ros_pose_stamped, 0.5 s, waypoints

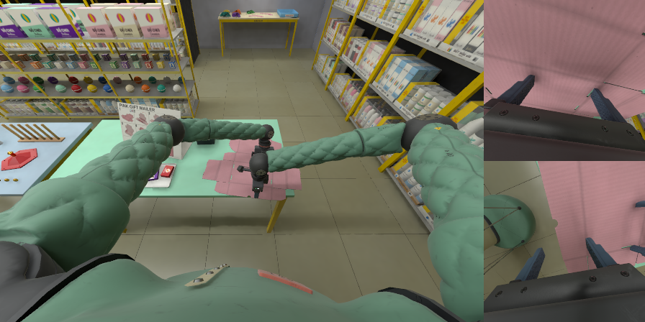R 557 -24 86, 6 0 -100, 100 0 6, 80. L 754 -54 18, -42 0 -91, 0 -100 0, 110. Base. Head 6 50. Camera 142 7 793, 63 7 -77, 10 -99 0
right_pose: {position: {x: 0.5567, y: -0.0239, z: 0.0858}, orientation: {x: 0.708, y: 0.705, z: 0.021, w: 0.024}}
right_gripper: {position: 0.0800}
left_pose: {position: {x: 0.7538, y: -0.0536, z: 0.0178}, orientation: {x: 0.977, y: -0.002, z: -0.213, w: 0.000}}
left_gripper: {position: 0.1097}
base: {forward: 0.0000, left: 0.0000, turn_left: 0.000}
head: {pan: 0.103, tilt: 0.871}

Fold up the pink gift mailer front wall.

right_pose: {position: {x: 0.5701, y: -0.0164, z: 0.0280}, orientation: {x: 0.716, y: 0.698, z: 0.021, w: 0.023}}
left_pose: {position: {x: 0.7524, y: -0.0533, z: 0.0046}, orientation: {x: 0.977, y: -0.002, z: -0.215, w: 0.000}}
left_gripper: {position: 0.1100}
base: {forward: -0.0001, left: 0.0000, turn_left: 0.000}
